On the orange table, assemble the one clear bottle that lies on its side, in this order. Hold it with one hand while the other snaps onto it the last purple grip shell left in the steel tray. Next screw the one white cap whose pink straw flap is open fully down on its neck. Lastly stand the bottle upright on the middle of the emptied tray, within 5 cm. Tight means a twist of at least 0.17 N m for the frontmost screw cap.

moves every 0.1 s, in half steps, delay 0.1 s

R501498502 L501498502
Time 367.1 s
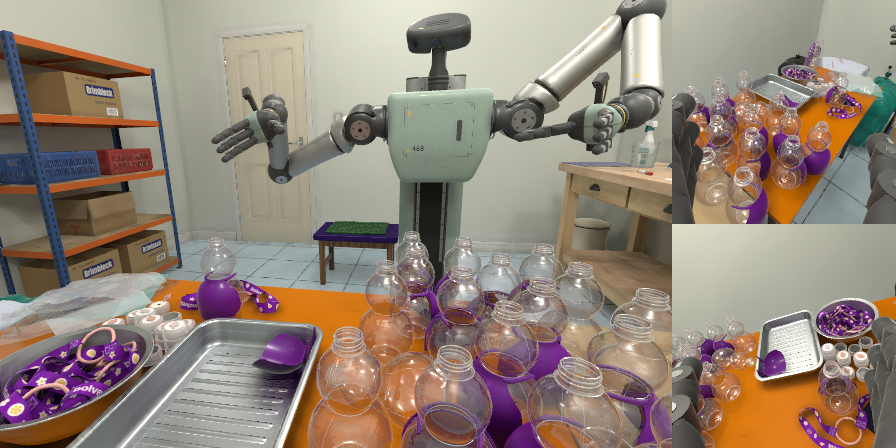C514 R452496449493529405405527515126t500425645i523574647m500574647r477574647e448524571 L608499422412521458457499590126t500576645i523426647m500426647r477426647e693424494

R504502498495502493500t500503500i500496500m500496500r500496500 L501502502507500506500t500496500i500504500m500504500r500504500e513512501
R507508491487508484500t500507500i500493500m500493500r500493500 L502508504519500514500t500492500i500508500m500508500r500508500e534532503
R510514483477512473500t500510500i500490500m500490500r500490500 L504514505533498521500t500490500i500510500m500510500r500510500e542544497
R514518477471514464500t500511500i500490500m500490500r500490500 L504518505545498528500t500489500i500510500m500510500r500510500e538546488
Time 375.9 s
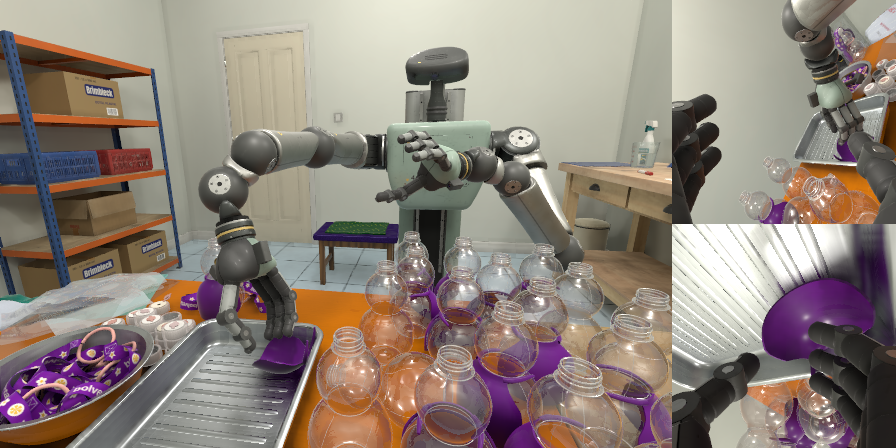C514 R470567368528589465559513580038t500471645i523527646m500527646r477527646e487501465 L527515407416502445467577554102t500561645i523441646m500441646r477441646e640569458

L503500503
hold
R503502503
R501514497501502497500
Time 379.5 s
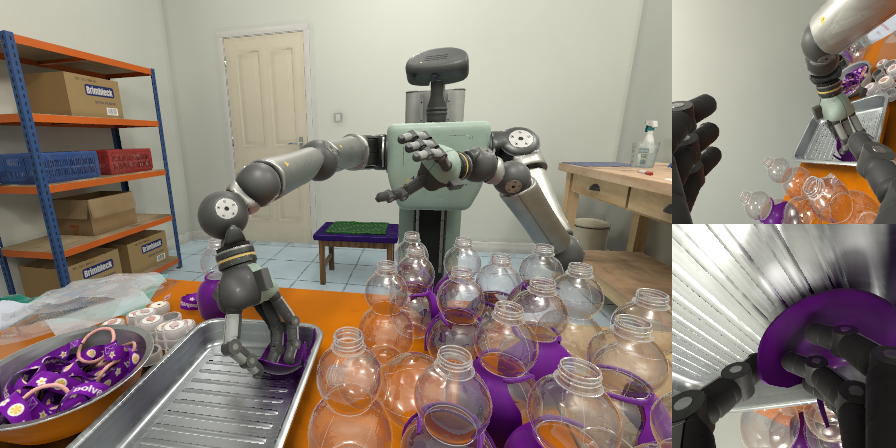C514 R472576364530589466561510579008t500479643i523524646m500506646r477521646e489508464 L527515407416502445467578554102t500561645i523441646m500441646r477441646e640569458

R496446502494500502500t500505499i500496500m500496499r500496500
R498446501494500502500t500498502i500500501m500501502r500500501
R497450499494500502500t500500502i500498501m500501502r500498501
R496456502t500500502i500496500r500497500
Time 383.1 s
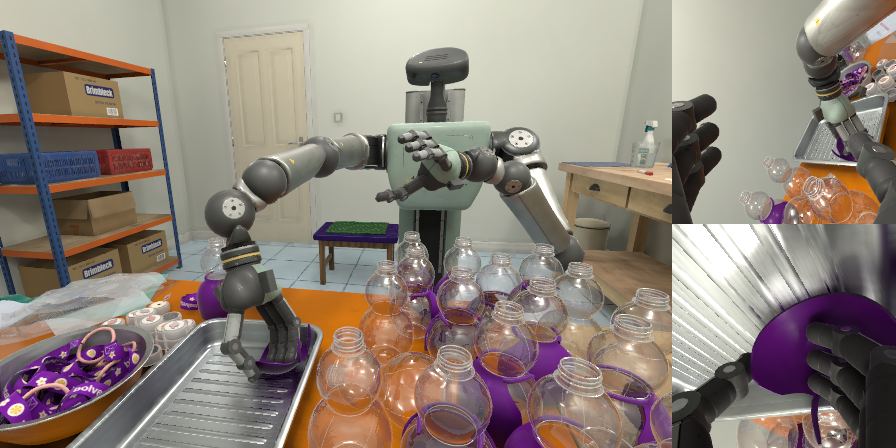C514 R471577365524592468560512579034t500473645i523525646m500525647r477525646e489506463 L527515408416502445467578554102t500561645i523441646m500441646r477441646e640569458

Rt500505500i500496500m500494500r500495500
Rt500505500i500496500m500494500r500495500
Rt500500499i500501500m500494500r500495500
Rt500499500m500494500r500495500
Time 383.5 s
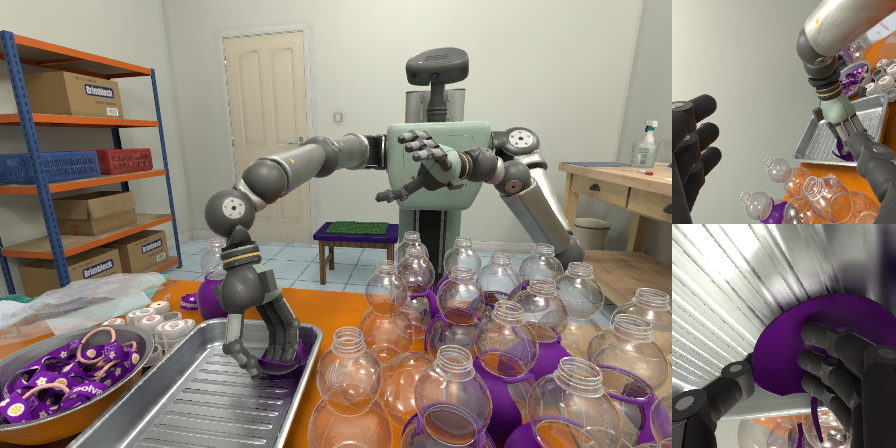C514 R472577365525591468560512579022t500478645i523522647m500518647r477520647e489506463 L527515408416502445467578554102t500561645i523441646m500441646r477441646e640569458

Rm500494500r500495500
Rm500494500r500495500
Rm500494500r500494500
Rm500494500r500494500
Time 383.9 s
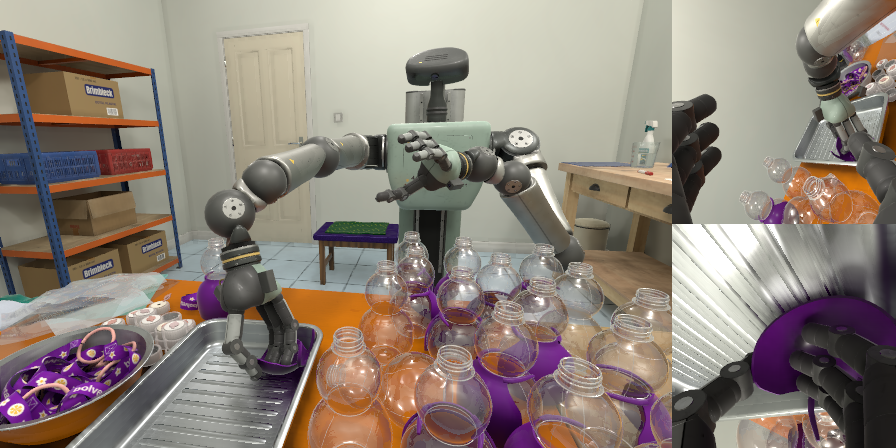C514 R471577365525592468560512579017t500477645i523522646m500511647r477516647e489506463 L527515407416502445467578554102t500561645i523441646m500441646r477441646e640569458

Rm500494500r500494500
Rr500493499
Rr500492499
R503500503r500492499
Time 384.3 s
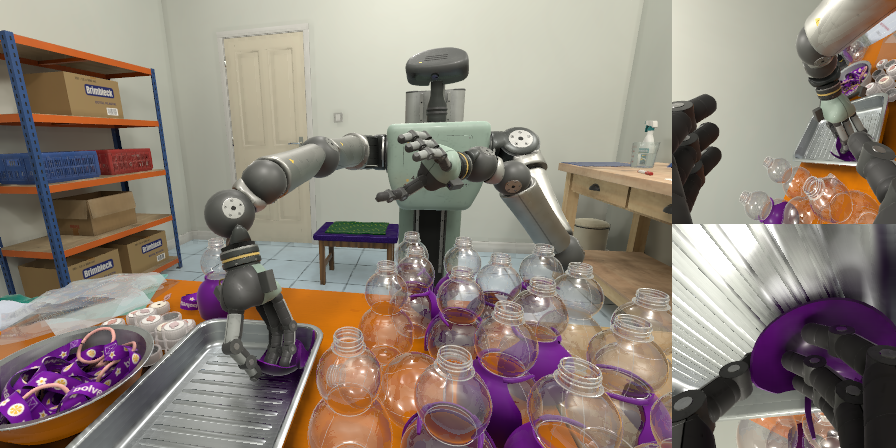C514 R471577365525591468560512579012t500476645i523522646m500505647r477512648e489506463 L527515408416502445467578554102t500561645i523441646m500441646r477441646e640569458

Rt500503499m500498499r500496498
Rt500512496i500496499m500494497r500493496
Rt500516494i500495499m500492496r500491495
Rt500515495i500494499
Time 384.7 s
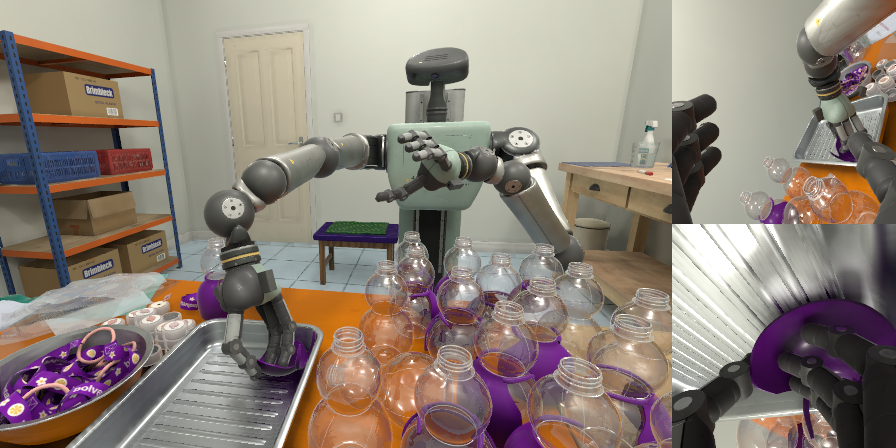C514 R471577365525591468560512579006t500478645i523521646m500502646r477510647e489507463 L527515408416502445467578554102t500561645i523441646m500441646r477441646e640569458

R503500503i500493499m500494498r500491497
Rt500514495m500493497
Rt500515495i500495499
Rt500516494m500492496
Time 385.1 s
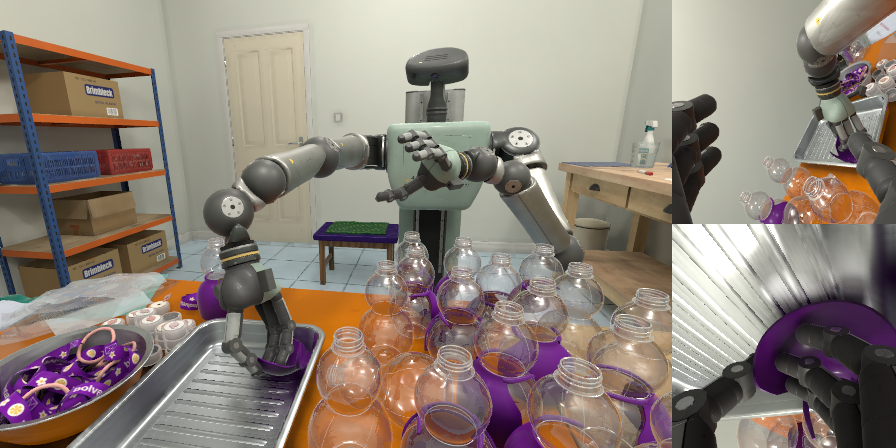C514 R471577365525592468560511579004t500479644i523518645m500501645r477507646e490507463 L527514408416502445467578554102t500561645i523441646m500441646r477441646e640569458

hold
Rt500517493i500496499m500491496r500492497
R503504501498506501500
R499504503498512501500t500519492i500496499m500490495
R494504507498520501500
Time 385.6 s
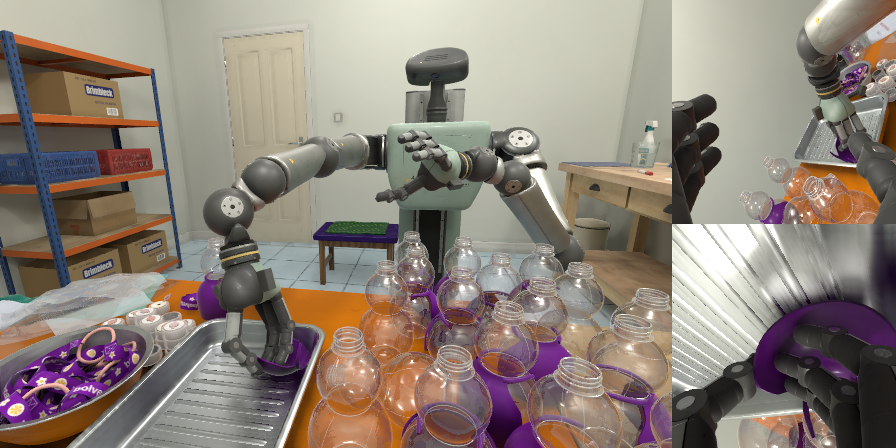C514 R471577365525591468561511578003t500480644i523516644m500500645r477507646e489506463 L527515408416502445467578554102t500561645i523441646m500441646r477441646e640569458

R491504508500526500500t500520491i500496499m500489494r500492497
R491504508501528502500e488496503
R491506508499528503500e482498508
R489504509500528500500t500520491m500488494r500496498e478498510
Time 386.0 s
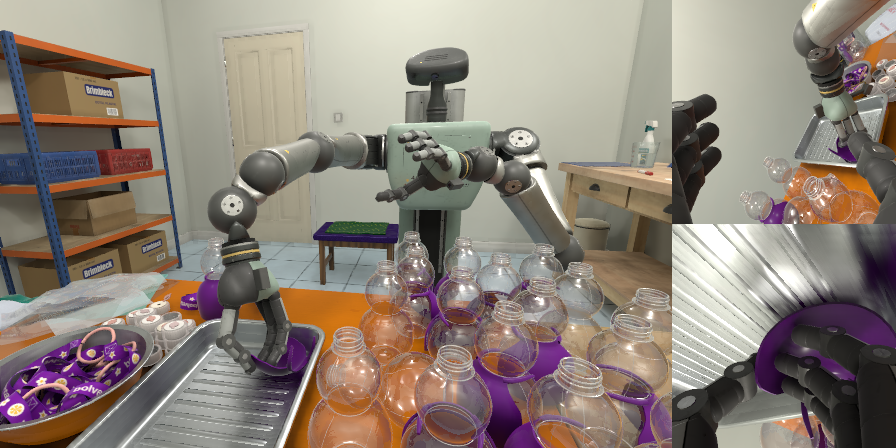C514 R469577366519592465574511567002t500480644i523515644m500500645r477504645e486503465 L527514408416502445467578554102t500561645i523441646m500441646r477441646e640569458

R486504508502526499500e485500506
R486506508503524497500e500508500
R485506511504522494500i500498500m500487493r500498500e516518491
R485506511507520491500i500497499m500490495r500494497e529522485
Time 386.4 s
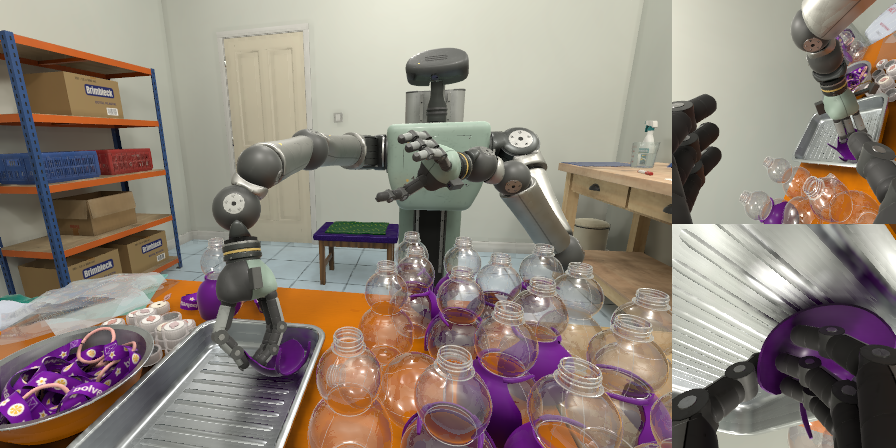C514 R466577368514592463585508552002t500481644i523514643m500501645r477503644e483502466 L527514408416502445467578554102t500561645i523441646m500441646r477441646e640569458

R486504508508520488500e530524485
R489502509507518486500e518522492
R491502510506518484500
R491502510506518484500t500518492i500496500m500488495r500493498
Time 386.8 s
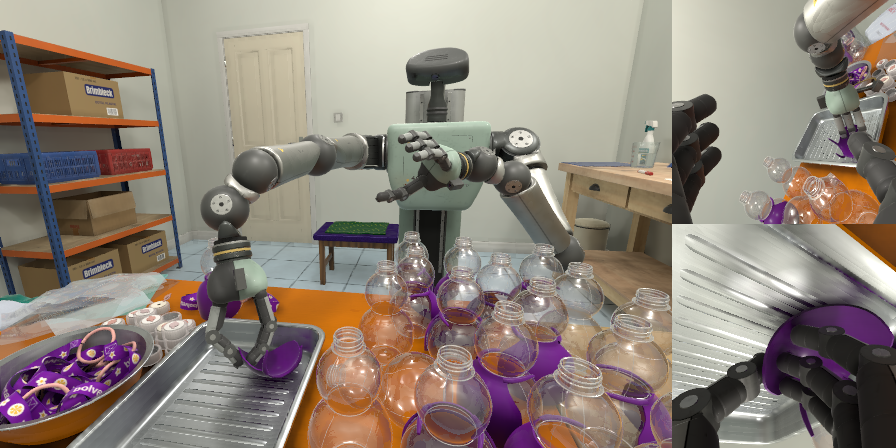C514 R464577369518592466592496539001t500483643i523514643m500502645r477502644e487506464 L527515407416502445467578554102t500561645i523441646m500441646r477441646e640569457

R494500511504518485500e483502507
R497500512503520488500e480494509
R497502512502520488500i500495499m500486494r500493497
R498502510499518494500
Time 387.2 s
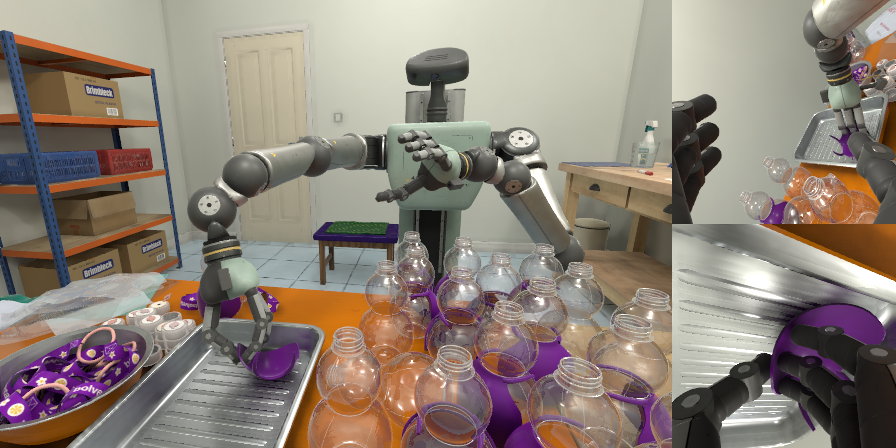C514 R462577371524591467595485527000t500485643i523514644m500502646r477501644e484506466 L527514407416502445467578554102t500561645i523441646m500441646r477441646e640569458

R500502509499516498500t500517492i500494498m500485493r500492496
R501500508500510500500
hold
R501502506501502502500
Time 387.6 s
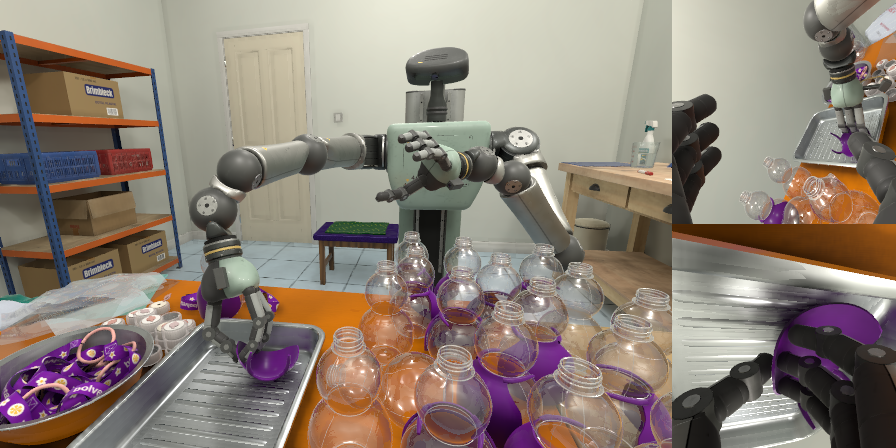C514 R462577372525590464597480515000t500485643i523512644m500501646r477501644e482505467 L527514408416502445467578554102t500561645i523441646m500441646r477441646e640569458

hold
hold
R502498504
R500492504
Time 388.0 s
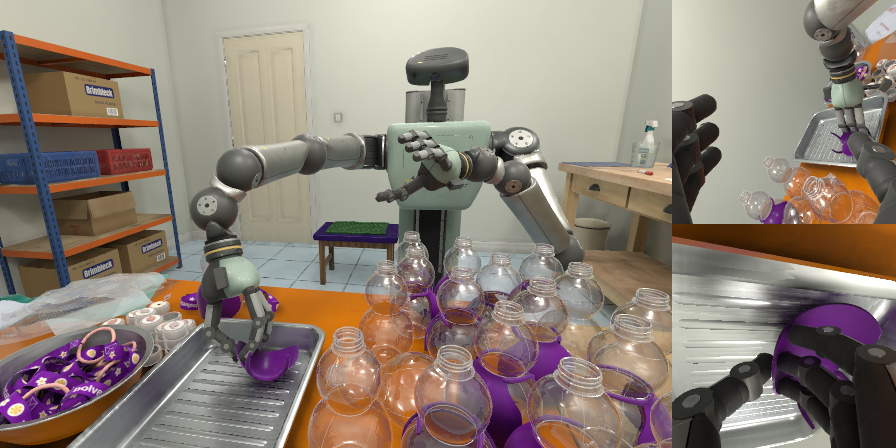C514 R462577372524590464597480514000t500485643i523512644m500501646r477501644e482505467 L527515408416502445467578554102t500561645i523441646m500441646r477441646e640569458

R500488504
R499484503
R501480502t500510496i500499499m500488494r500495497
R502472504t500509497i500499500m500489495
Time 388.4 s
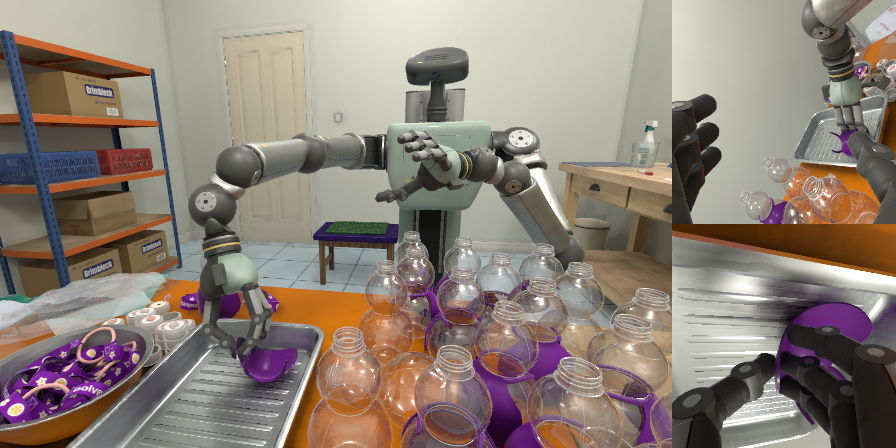C514 R461575372524590464597480514000t500486642i523511644m500501646r477501645e482504467 L527515407416502445467578554102t500561645i523441646m500441646r477441646e640569458

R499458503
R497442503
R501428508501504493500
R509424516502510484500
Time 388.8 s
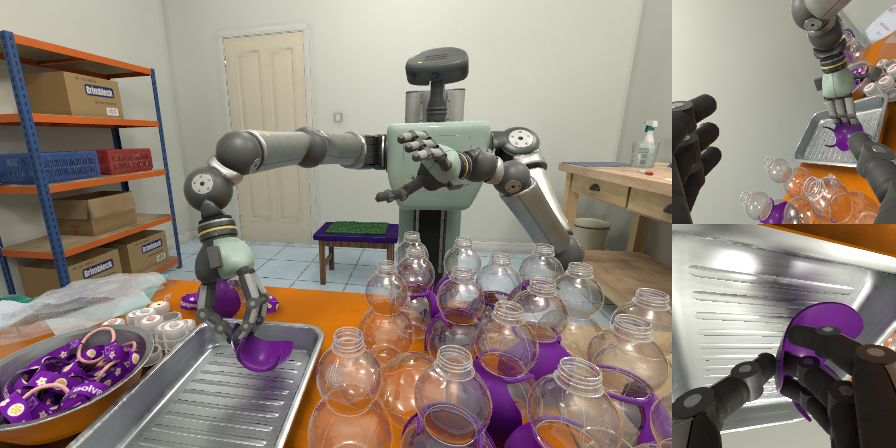C514 R460566371524590464597480514000t500486643i523512644m500501647r477501644e483500467 L527515407416502445467578554102t500561645i523441646m500441646r477441646e640569458

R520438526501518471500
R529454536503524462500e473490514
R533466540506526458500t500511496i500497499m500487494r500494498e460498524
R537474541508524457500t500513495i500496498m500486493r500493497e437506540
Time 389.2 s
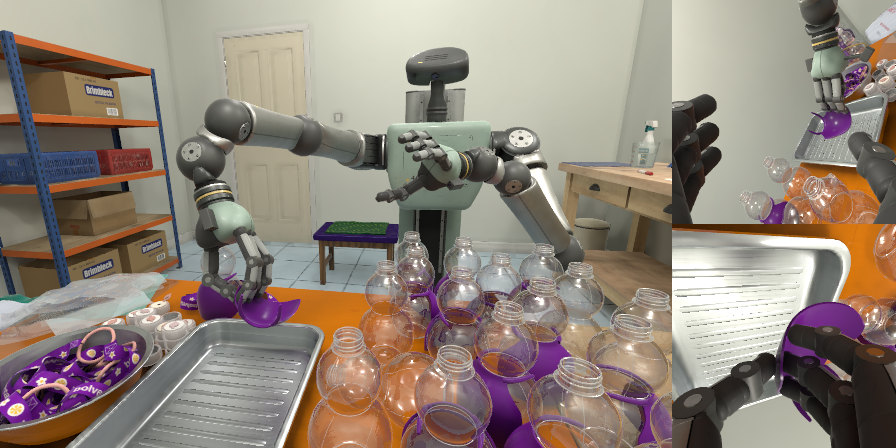C514 R464553375537585461592461501000t500486643i523512644m500501647r477501644e479494470 L527515408416502445467578554102t500561645i523441646m500441646r477441646e640569458

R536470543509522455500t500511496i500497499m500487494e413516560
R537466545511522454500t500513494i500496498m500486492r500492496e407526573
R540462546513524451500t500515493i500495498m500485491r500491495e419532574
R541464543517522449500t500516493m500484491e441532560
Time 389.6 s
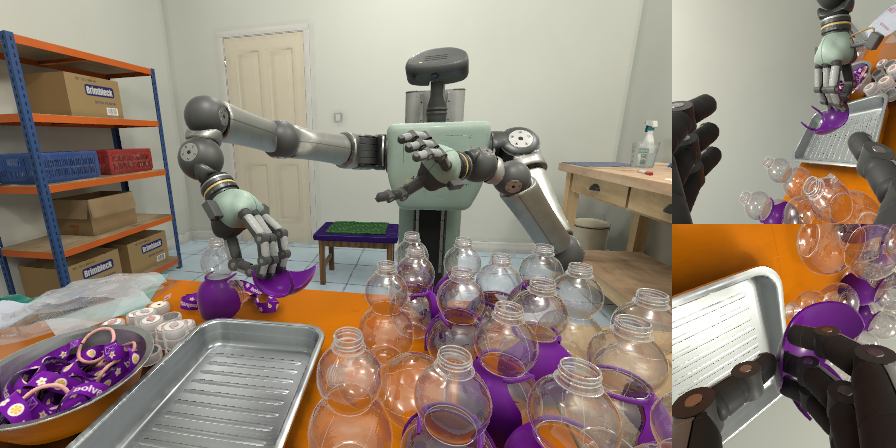C514 R471546383555572458573434482000t500486643i523511644m500501647r477500645e461497483 L527515407416502445467578554102t500561645i523441646m500441646r477441646e640569458

R542466543519518448500i500495498r500490495e451532554 L500500500
R542468543521516447500 L492504501501502502500
R541466543521514447500 L483508505503502503500
R540466542523512448500 L476512504503504503500
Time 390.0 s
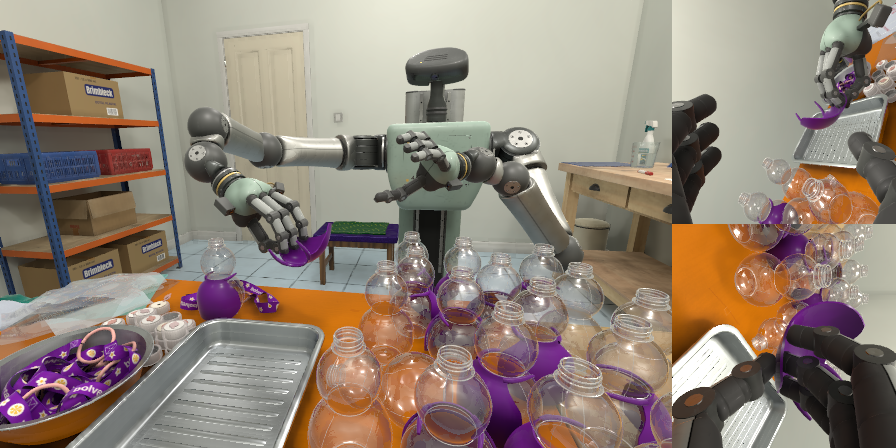C514 R480538392573553458539416462000t500487643i523511644m500500647r477500645e449504497 L526515408416502446467577554102t500561645i523441646m500441646r477441646e639570458

R540466542526510449500 L473512503503504503500
R540466542526506449500 L474512505503504503500
R539468540527504451500 L476510506503504503500
R538470538526502454500 L480508504
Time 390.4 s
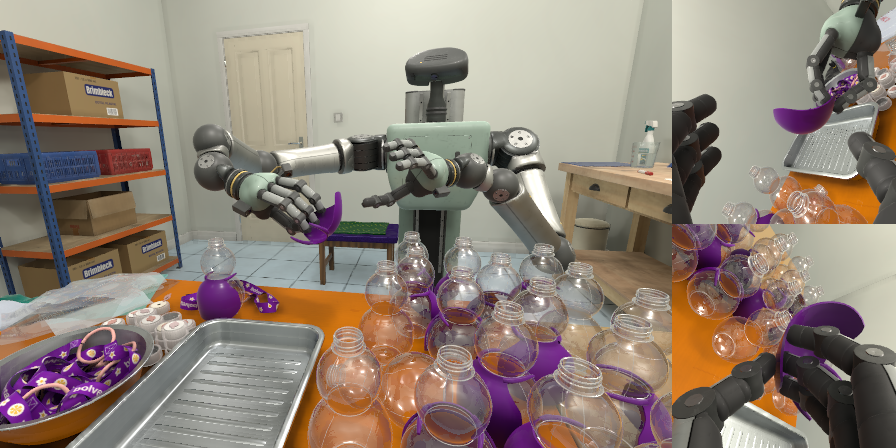C514 R488531400584534459508416447000t500487643i523511644m500500647r477500645e444517506 L521518408415502448467575557102t500561645i523441646m500441646r477441646e635571459

R531474530521500463500 L484506503501502502500
R522480521515500474500 L488504503
R515488513509500485500t500514494i500496499r500492496 L494502502501502502500
Rt500510497i500499500m500487493r500494497 L499500503
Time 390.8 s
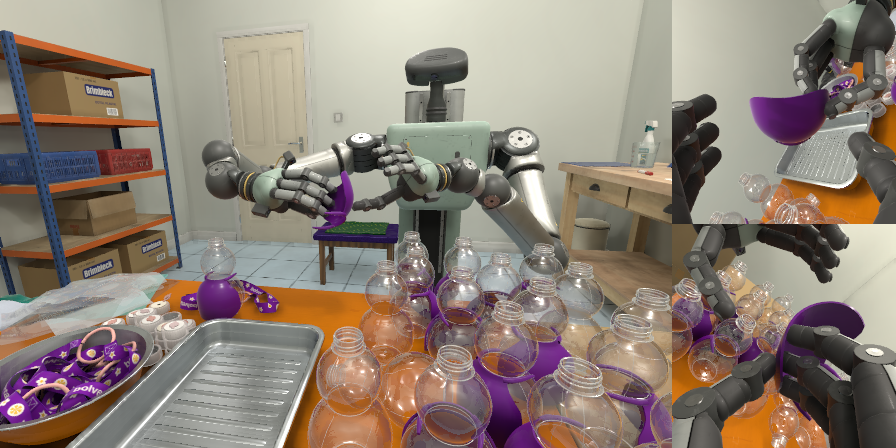C514 R495524407591513462481429432000t500487643i523511644m500500647r477500645e443527511 L516520409414501450467574559102t500561645i523441646m500441646r477441646e633572460

hold
Ri500498499
hold
hold
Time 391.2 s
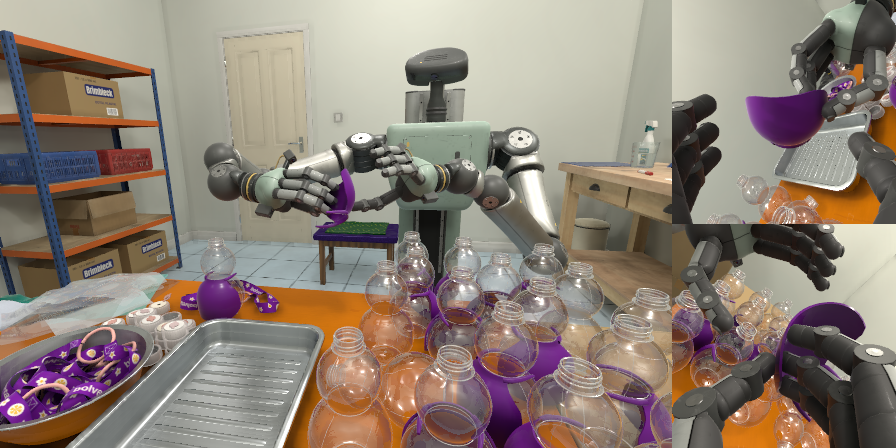C514 R496524408592511462480431431000t500486644i523512644m500501647r477500645e443529512 L515520409413501450467574559102t500561645i523441646m500441646r477441646e632572460

hold
R502498499 L504498500
hold
hold
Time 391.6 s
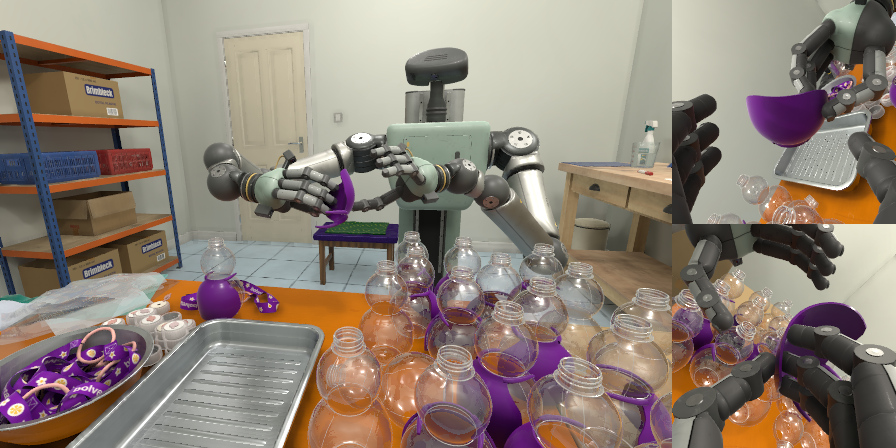C514 R495524408592511462480431431000t500486644i523511644m500501647r477500645e443529512 L515520409413501450467574559102t500561645i523441646m500441646r477441646e633572460

hold
L486504489507498501500
L470512476516494502500
R503498501 L460514469516494502500
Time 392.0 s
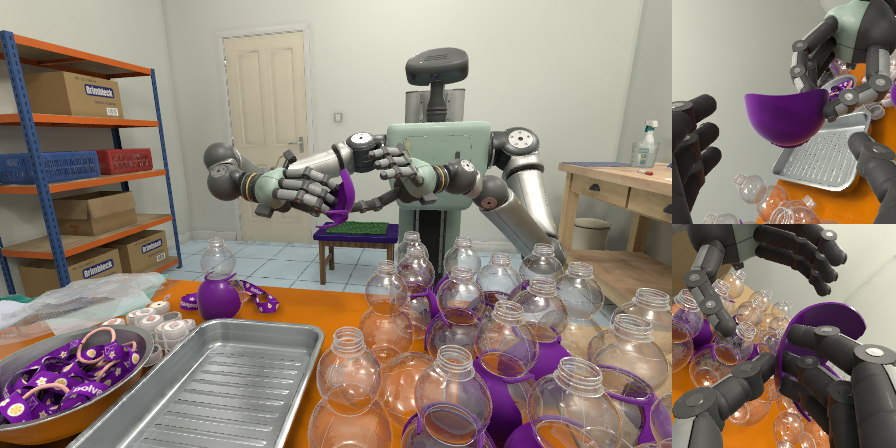C514 R496524408592511462480431431000t500486644i523511644m500501647r477500645e443528511 L513521407414503449466571562102t500561645i523441646m500441646r477441646e631572460

L458510468514494503500
L462506473510496502500
L467504479
L476500484503500501500
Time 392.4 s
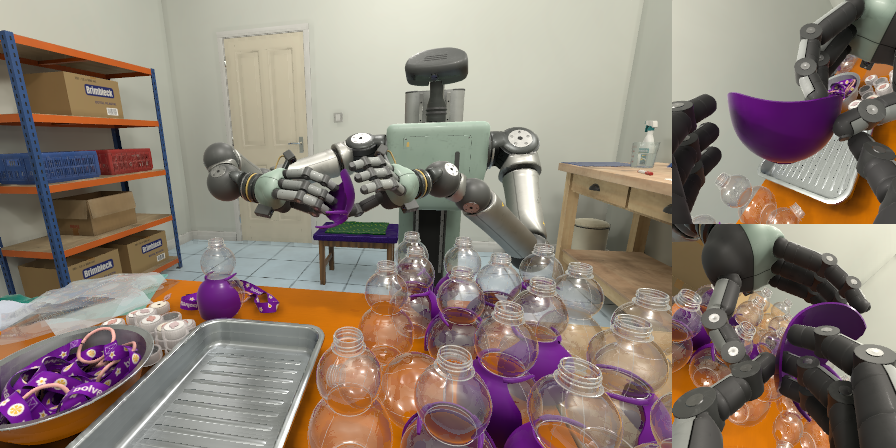C514 R496524408592511462480431431000t500486644i523511644m500501647r477500645e443528511 L504524400416507447463565567102t500561645i523441646m500441646r477441646e622570460

L483500490
L491498495500500500500
hold
hold
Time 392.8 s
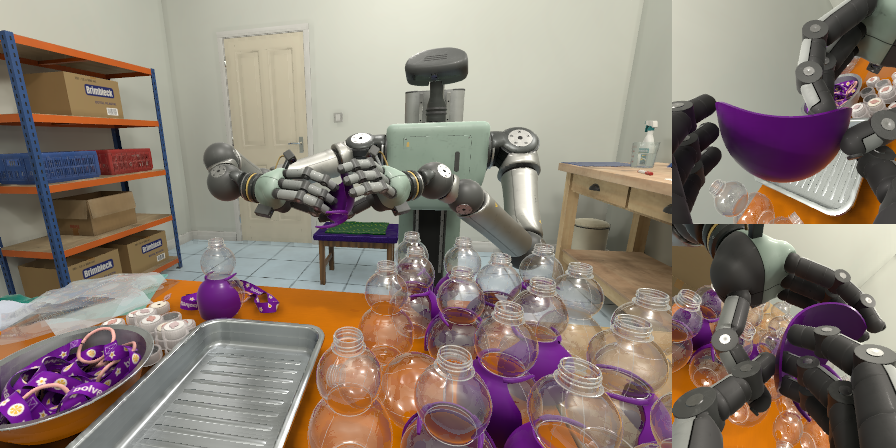C514 R496524408592511462480431431000t500486644i523512644m500501647r477500645e443529511 L500524398416507447463564567102t500561645i523441646m500441646r477441646e618568459

Rt500510496m500486492 Lt500497500i500502500m500502500r500502500
L503498501t500493500i500505500m500505500r500505500
Lt500494500i500506500m500506500r500506500
Li500501500m500506500r500506500
Lm500501500r500506500
Lr500506500
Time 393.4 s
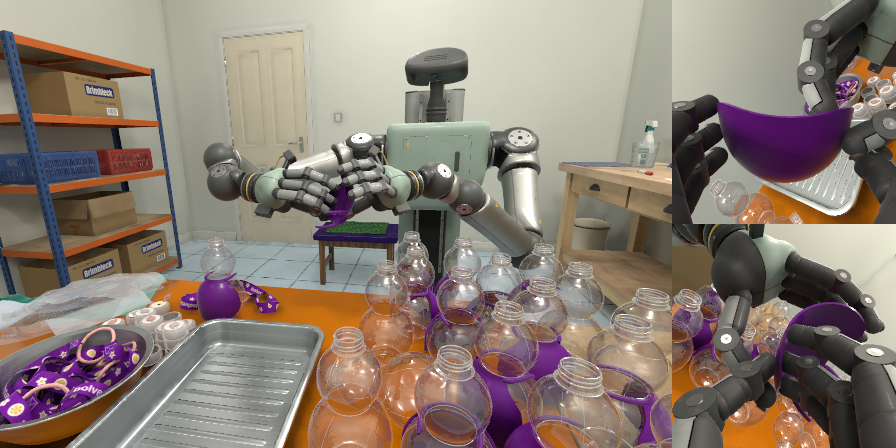C514 R496524408592511462480431431000t500486644i523512644m500501647r477500645e443528511 L501524398416507447463564567094t500557644i523443646m500445646r477447646e618568459

Lt500497500r500506500
Lt500496500r500506500
Lt500495500r500505500
Lr500506500
Lt500501500r500505500
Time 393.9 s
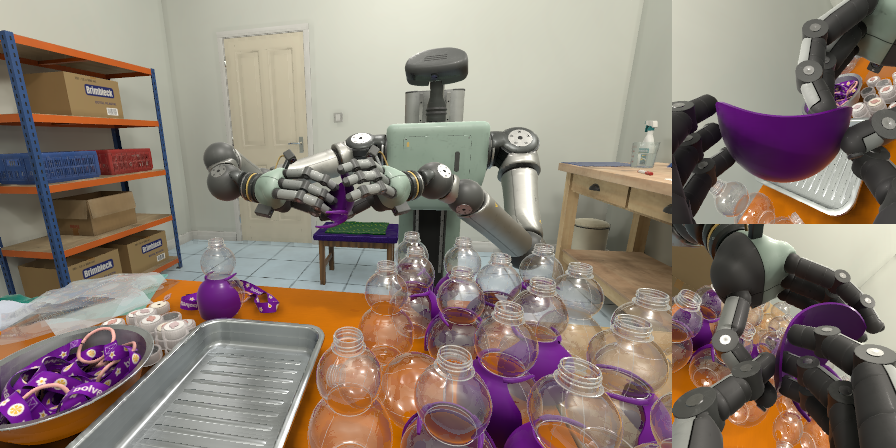C514 R496524408592511462480431431000t500486644i523512644m500501647r477500645e443528511 L500525398416507447463564567093t500555644i523442646m500444646r477456646e618568459

Lt500500501r500501500
Lt500490501i500506501m500506501r500504500
Lt500480501i500511501m500511501r500509500
Lt500474499i500514501m500514501r500512499
Rt500511496i500496499m500484491r500493497 Lt500477499i500514501r500512499
Rt500514494i500495498m500483490r500492496 Lt500477499i500515501m500515501r500512499
Rt500516493i500494498m500482489r500491496 Lm500515500
Lm500514500
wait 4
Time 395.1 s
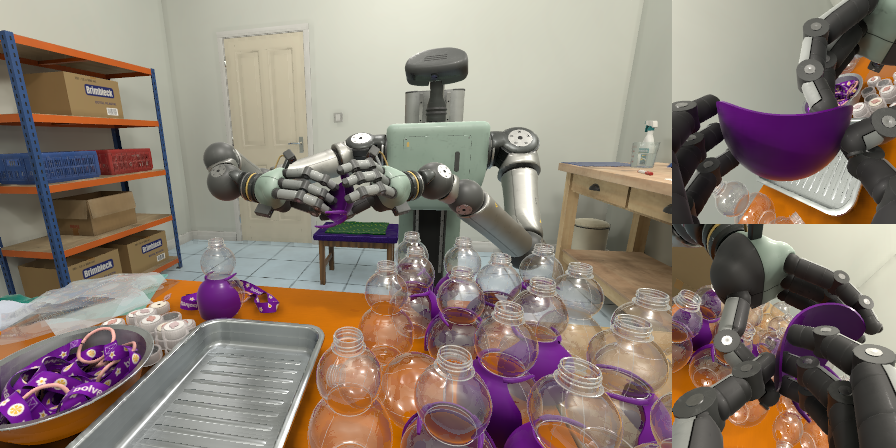C514 R496524408592511462480431431000t500487644i523511644m500500647r477500645e443529511 L501525398416507447463565567089t500553645i523444647m500447647r477459647e618568459

L502496504
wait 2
R503500501t500508497i500497499m500490495r500496498
R502498499t500501500i500500501m500499500r500499500
R500498500t500499500i500501500m500501500r500501500
R500498500
R500498500t500499500i500501500m500501500r500501500
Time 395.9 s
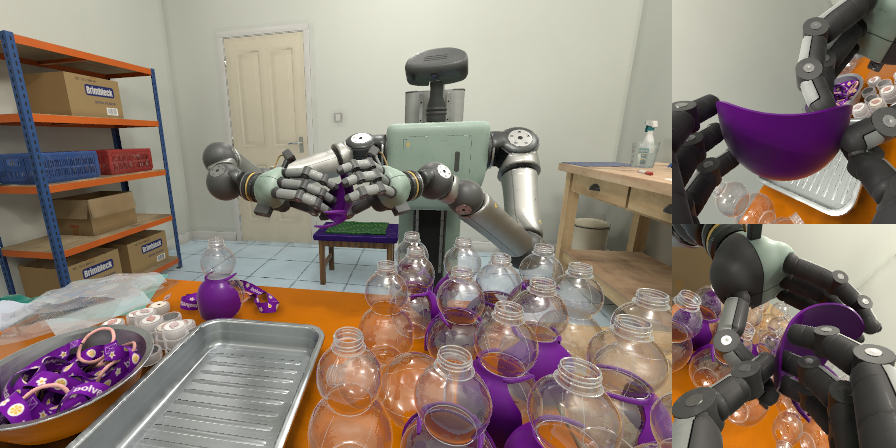C514 R495524408592511462480431431000t500485644i523512645m500502647r477501645e443528511 L500525398416507447463565567089t500553645i523444647m500447647r477459647e618568459

R496496502t500498500i500502500m500501500r500502500
R478494510t500494500i500505500m500505499r500506500
R459494516496500502500t500492501i500507501m500509500r500511501
R455498511484498513500t500491501i500507502m500512500r500515501 Lt500478498i500517500m500514500r500509499
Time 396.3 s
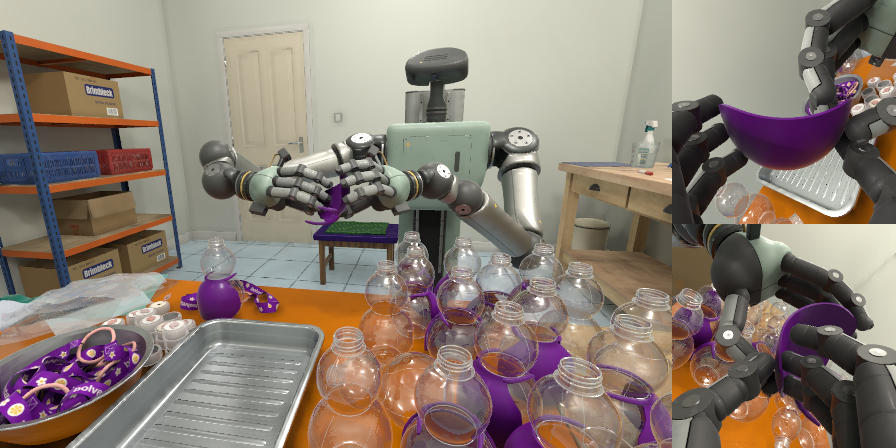C514 R491523408592511462480431431004t500483644i523515645m500504647r477505646e443527512 L500524398416506447463564567078t500547645i523447647m500451647r477466646e618568459

R463502501475496524500t500496501i500504502m500513500r500513501 L507498501t500481497i500518499m500511499r500506499
R481500497482498519500t500500501m500511499r500510500 L524498511t500481496i500521498m500512499r500510499e519504498
R497500497491500510500t500499500i500502500m500508500r500507500 L543498525499500498500t500482495i500519497m500514498r500513498
R505504487478498520500t500496500i500506500m500507500r500506500 L559494535491502489500t500484495i500512498m500513498r500514498
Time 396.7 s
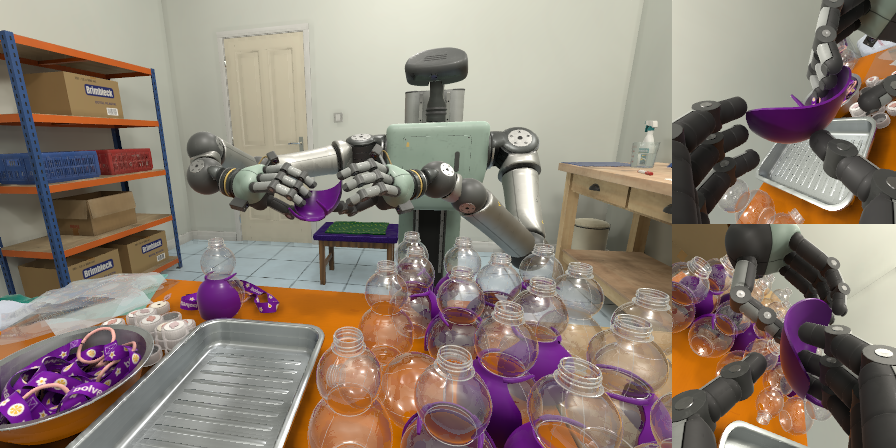C514 R484524408591516462489421440022t500477645i523520647m500517646r477519647e442520511 L502524399416507447463564567047t500529643i523464646m500464646r477474645e620568459

R510510472461494535500t500492500i500509500m500508500r500507500 L563492536483506475500t500486496i500510498m500513498r500513498
R509514466455492541500t500489500i500511500m500510500r500509500 L553492527475508463500t500507504i500498502m500498502r500495503
R506508478473496527500t500488500i500512500m500511500r500510500 L527496512482506473500t500507505i500499502m500498502r500495503
Rt500487500i500512500m500512500r500511500 L508498503t500505505i500501502m500500502r500498503
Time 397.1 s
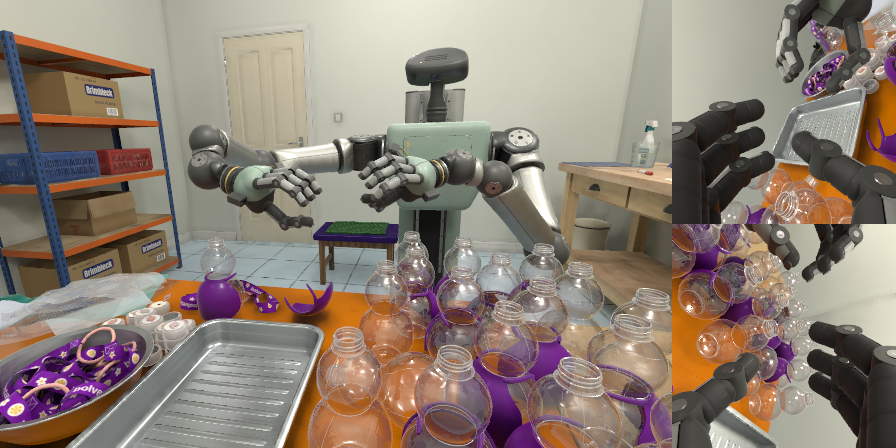C514 R486527402587528460512408464040t500470645i523529647m500528646r477528647e443515508 L515523406416516449479579558024t500518641i523475645m500476645r477484645e629567455

R502498504499500503500t500487500i500512500m500512500r500512500 Lm500504501r500503501
Rt500487500i500512500m500512500r500512500 Lt500497501i500504500r500504500
Rt500489500i500511500m500511500r500511500 Lt500496500i500505500m500505500r500505500
Rt500493500i500506500 Lt500496500m500506500r500505500
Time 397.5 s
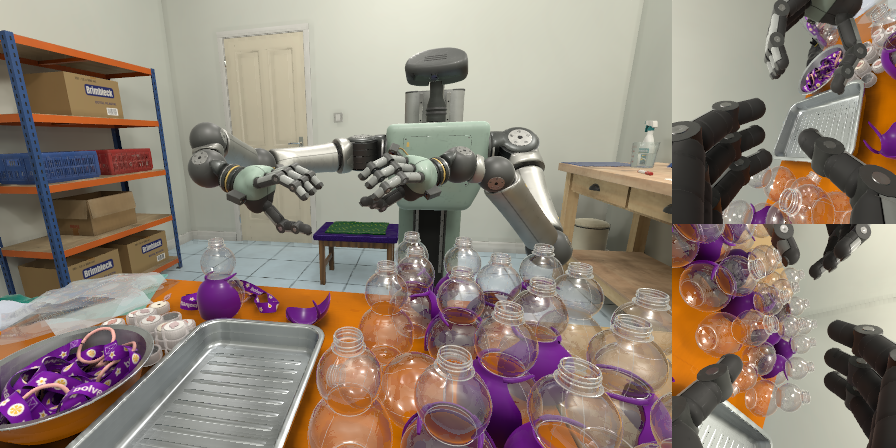C514 R485527402587529459514407465068t500456645i523543647m500541647r477542647e443514507 L515523406416517449481579558025t500520645i523477646m500478647r477485647e630565454

Rt500497500i500502500 Lt500496500i500504500m500506500r500505500
Lt500496500i500505500m500506500r500505500
Lt500496500m500506500r500505500
Lt500496500i500505500m500506500r500505500
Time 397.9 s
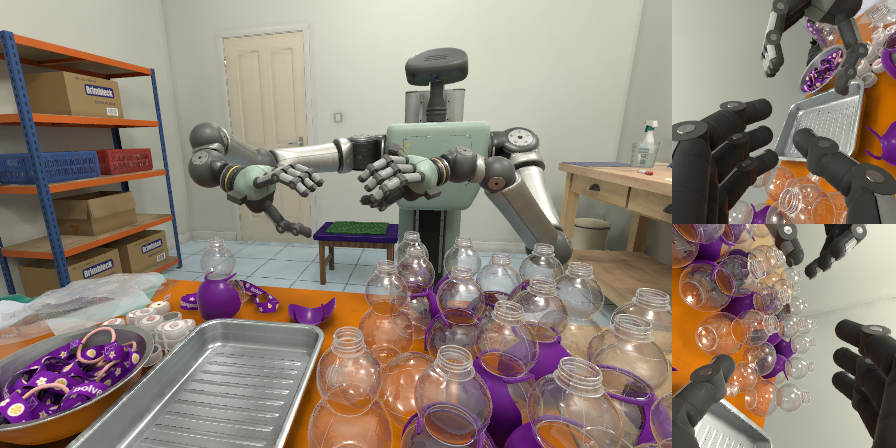C514 R485527402587529459514407465077t500452645i523547647m500547647r477547647e443514507 L515523406416517449481579558014t500516645i523483646m500484647r477490647e630565454

Lt500496500i500505500m500506500r500505500
Lt500496500i500505500m500506500
Lt500496500i500505500m500506499
Lt500496500i500505500m500506499
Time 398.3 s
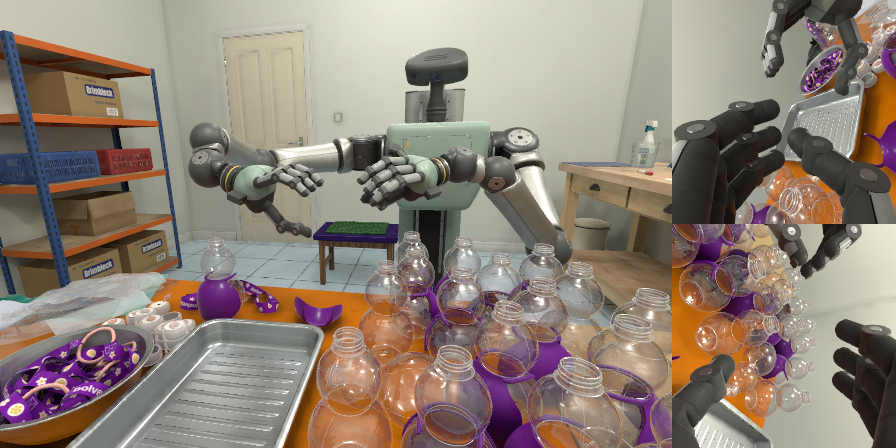C514 R485527402587529459514408465077t500452645i523547647m500547647r477547647e443514507 L515523406416517449481579558003t500511645i523488646m500491647r477495647e630565454

Lt500496500i500505500m500504500
Lt500496500i500505500
R502502506497502503500t500503500i500498500m500497500r500498500 Lt500502500i500499500m500496500r500494500
R503516516494510511500t500506500i500494500m500494500r500494500 Lt500506500i500494500m500493499r500491500
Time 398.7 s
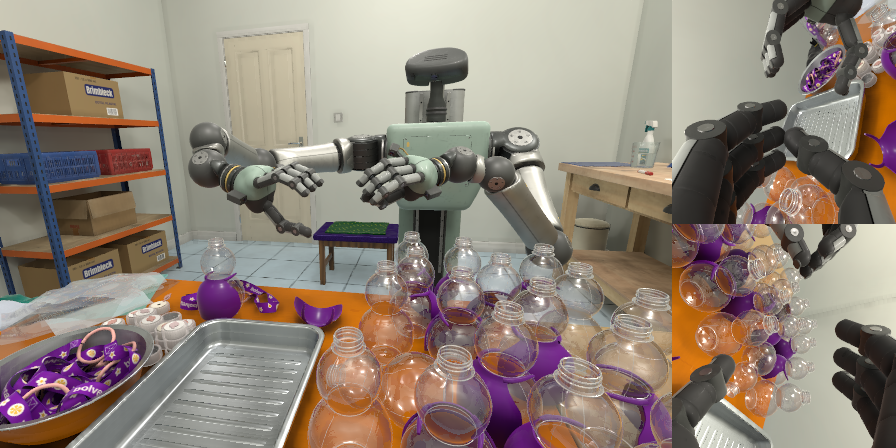C514 R485527402586529459514407465077t500452645i523547647m500547647r477547647e443514507 L515523406416517449481579558000t500509645i523493647m500494648r477496647e630565454

R504530529490518522500t500509500i500491500m500491500r500491500 Lt500510500i500490500m500490499r500488500
R504540540484526533500t500510500i500489500m500489500r500489500 Lt500512500i500488500m500488500r500488500
R505550548479532542500t500510500i500488500m500488500r500488500 Lt500513500i500488500m500488500r500488500
R507556551479534546500t500510500i500488500m500488500r500488500 Lt500513500i500487500m500488500r500488500
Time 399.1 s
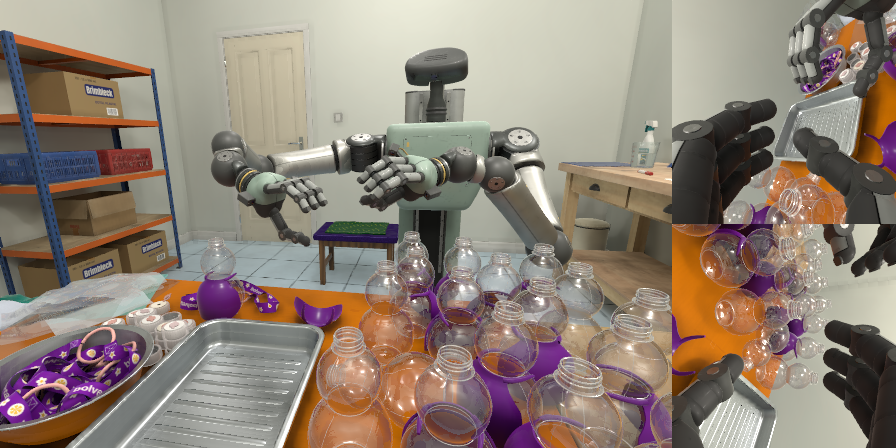C514 R485535408572540443528409470059t500460645i523538647m500537647r477537647e438519522 L515523406415517449481579558017t500518645i523483647m500483647r477483647e630565454

R510558552482534549500t500511500i500488500m500488500r500488500 Lt500513500i500487500m500488500r500487500
R512560552485532550500t500511500i500495500m500495500r500495500 L504498500t500513500i500488500m500487500r500487500
R512562552488532553500t500506500i500495500m500495500r500495500 Lt500513500i500488500m500487500r500488500
R509564551491532554500t500502499i500499500m500499500r500499500 Lt500513500i500488500m500488500r500488500
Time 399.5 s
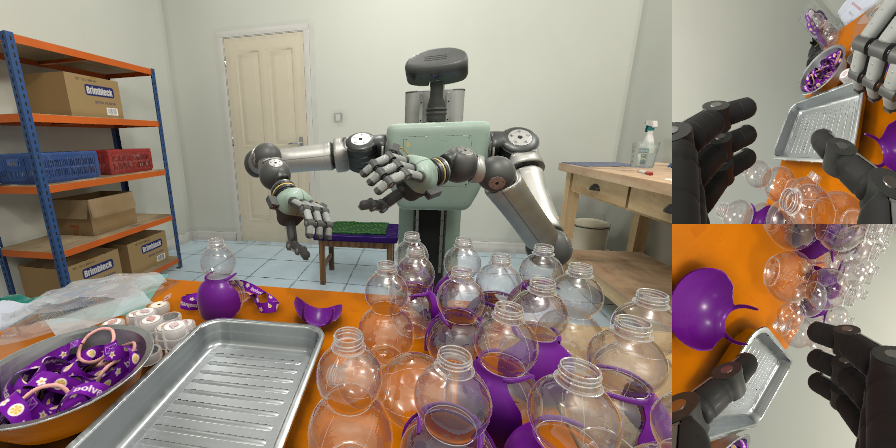C514 R486549419537552423554421471037t500471646i523527647m500526647r477526647e435515544 L515523406415517449481579558046t500532645i523469647m500469647r477469647e630565454

R506564550493532553500t500507498i500495499m500495499r500495499 Lt500513500i500488500m500488500r500488500
R507566545494532553500t500503500i500498500m500498500r500498500 Lt500513500i500488500m500488500r500488500
R505562531498528546500t500506498i500497499m500498499r500497499 L503498503t500513500i500488500m500488500r500488500
R501560502500518530500t500499500i500500501m500501500r500501500 Lt500513500i500488500m500488500r500488500
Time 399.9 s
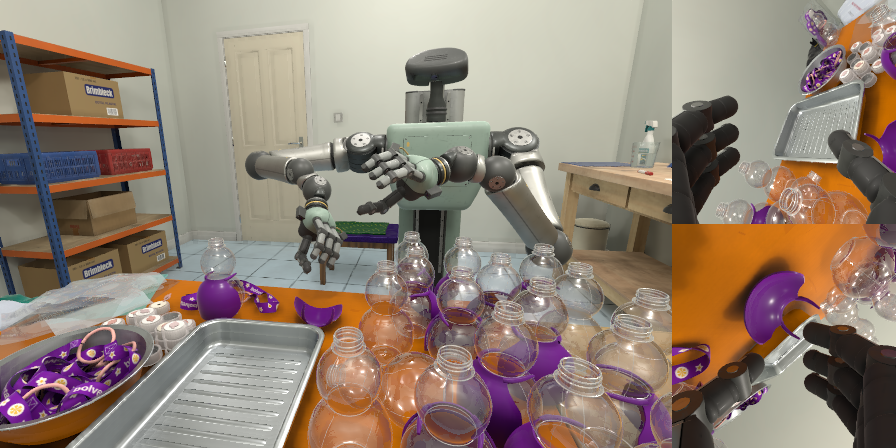C514 R487564429496555417573444460029t500476645i523523646m500523646r477523646e435517546 L515523406415517449481579558074t500546646i523455647m500455647r477455647e630565454

R497552477500508515500t500499500i500500501r500501500 Lt500513500i500488500m500488500r500488500
R494538476t500498501i500500501m500501501
R497520484
R501508493i500500499
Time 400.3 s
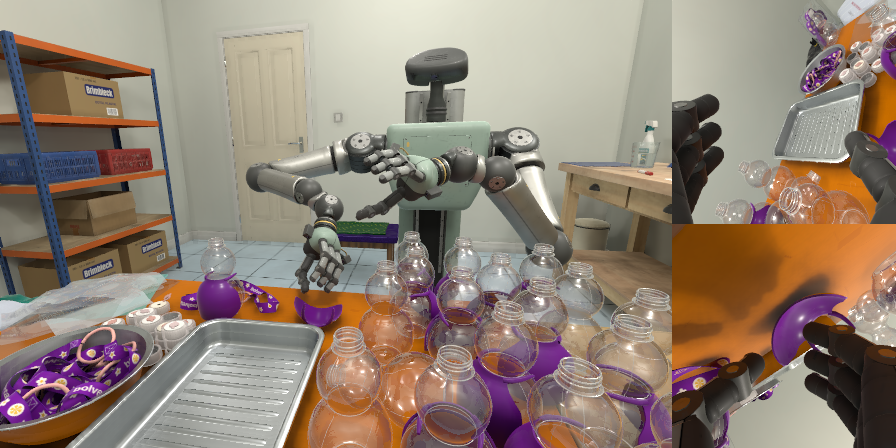C514 R486574425486554417576452456030t500475645i523523647m500524646r477523646e436526539 L515523406416517449481579558099t500559646i523442647m500442647r477442647e630565454

hold
hold
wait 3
R500496500
hold
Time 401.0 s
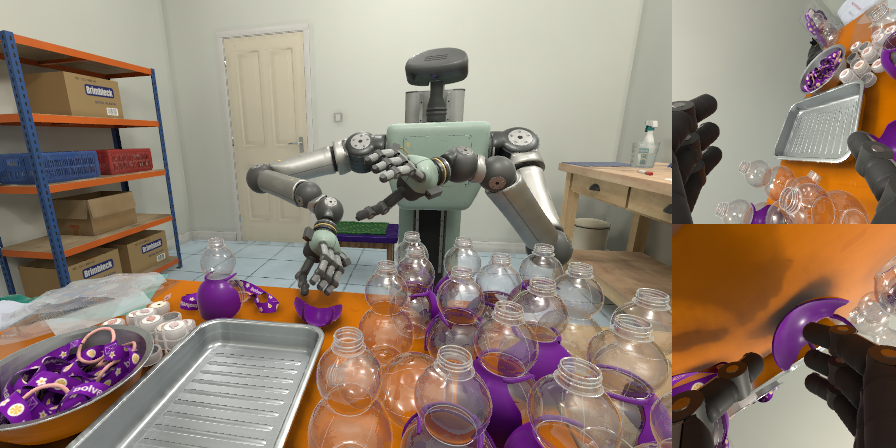C514 R486575425486554417576452456031t500475645i523523646m500524647r477523646e437527538 L516523406416517449481579558102t500561646i523442647m500441647r477442647e630565454

hold
R495504489502502499500
R489510479501504497500e503504481
R489512474e504506483
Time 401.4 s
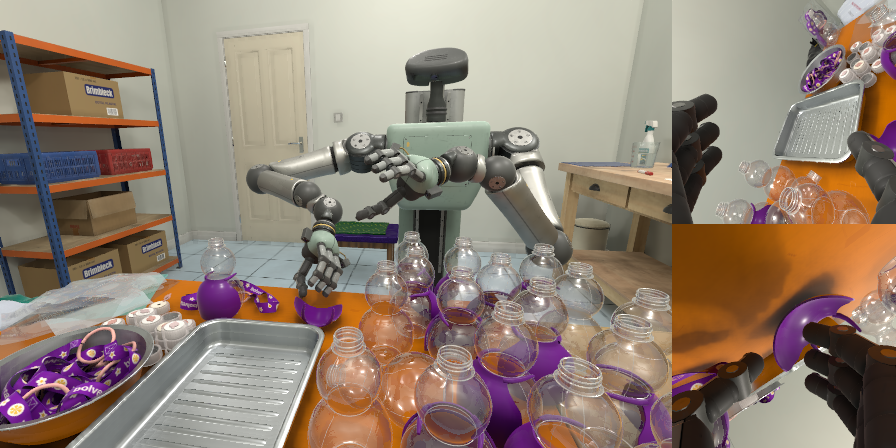C514 R484575423485555418575452455031t500475645i523523646m500524647r477523646e437528538 L516523406416517449481579558102t500561646i523442647m500441647r477442647e630565454

R495510478
R497512482
R498512481
R498510481
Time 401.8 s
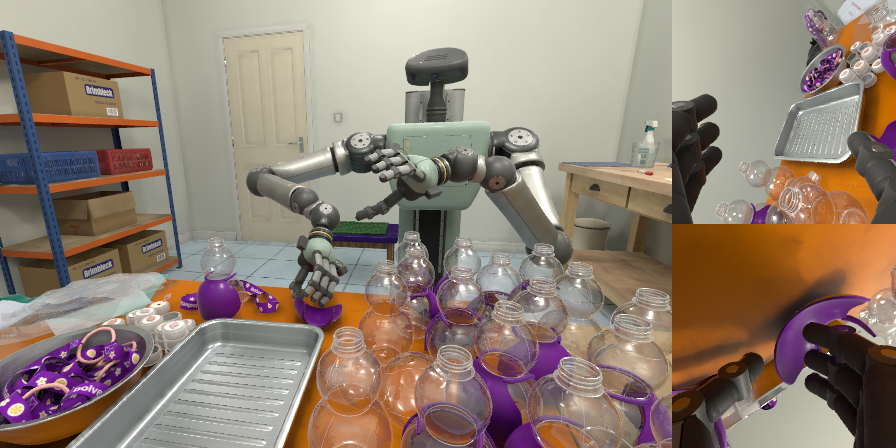C514 R483579418485555418574451454031t500475645i523523646m500524647r477523646e437529535 L515523406415517449481579558102t500561646i523442647m500441647r477442647e630565454

R498508486t500502500i500499500m500498500r500499500
R501504493t500505500i500496500m500494500r500496500
hold
Rt500504500i500496500m500494499r500496500
